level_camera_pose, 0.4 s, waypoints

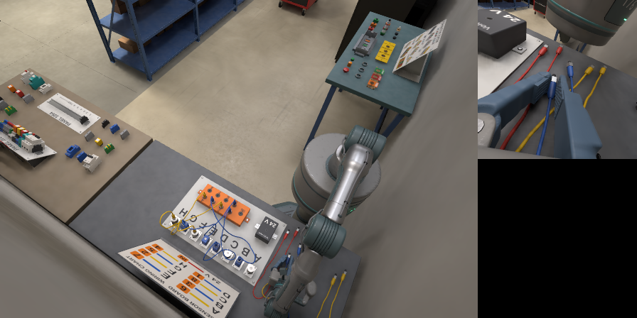R 292 1235 285, 37 43 82, 92 -5 -39, 12. Base. Camera 1254, 4 84 55, 100 -5 0
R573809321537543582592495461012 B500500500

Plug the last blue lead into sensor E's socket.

R573806321537543582592495461000
